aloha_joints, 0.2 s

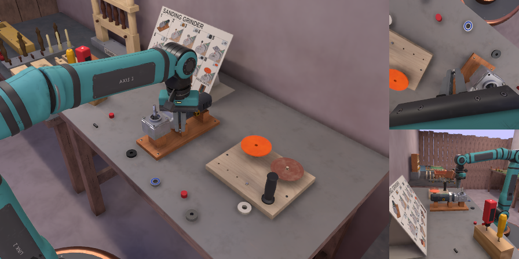R joints -35 -10 111 -1 79 -41, 464 285 149, 1 -1 -100, -97 24 -1, 8. Base. Camera 341 -538 810, 16 76 -63, 98 -20 0
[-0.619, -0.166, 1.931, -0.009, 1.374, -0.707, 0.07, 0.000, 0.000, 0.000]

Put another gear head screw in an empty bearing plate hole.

[-0.743, -0.193, 1.944, -0.001, 1.390, -0.584, 0.00, 0.000, 0.000, 0.000]
